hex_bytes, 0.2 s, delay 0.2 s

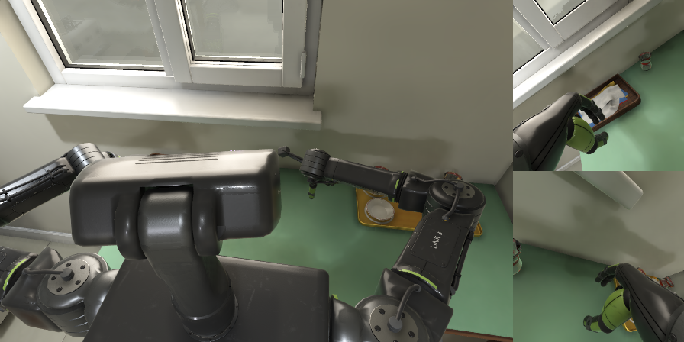R 155 735 644, -5 100 3, 57 1 82, 67, tips 15 6 124, 24 88 125, 7 88 125, -10 40 66, -22 40 59. L -319 639 581, 12 99 -1, -23 2 -97, 21, tips 15 -29 124, 23 -65 126, 7 -65 125, -10 -40 66, -21 -39 60. Base. Camera 819, -3 71 70, 100 5 0

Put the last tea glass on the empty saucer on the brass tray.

9A67C883F8008008004D1800800800800800800800800800800800800800800800800800800800800800C8F800800800800800800800800800800800800800800800800800800
